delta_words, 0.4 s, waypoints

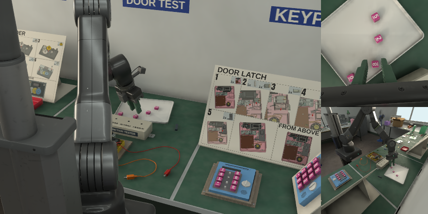R -94 736 1333, 24 94 25, 72 0 -69, 28. Base. Camera 1562, 0 48 88, 100 -1 0

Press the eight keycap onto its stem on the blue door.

R down 14
